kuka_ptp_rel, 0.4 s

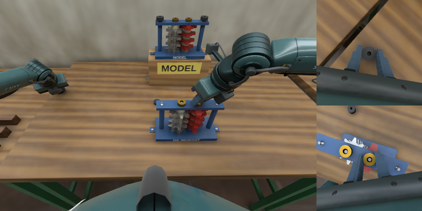R joints 107 50 -105 124 -101 64 48, 446 -134 155, 37 21 -91, 49 -87 0, 25. L joints 80 46 -100 58 -118 47 56, 667 455 20, 52 28 -81, 47 -88 0, 29. Torso joints 371. Base. Camera 110 -2 481, 70 -1 -72, -2 -100 0

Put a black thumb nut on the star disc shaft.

R: PTP_REL {A1 -0.08, A2 0.03, A3 -0.04, A4 0.02, A5 -0.16, A6 -0.08, A7 0.04}
R: GRIP(39.7)
L: PTP_REL {A1 -0.01, A2 -0.01, A3 0.03, A4 -0.01, A5 0.06, A6 -0.02, A7 -0.12}
L: GRIP(0.0)
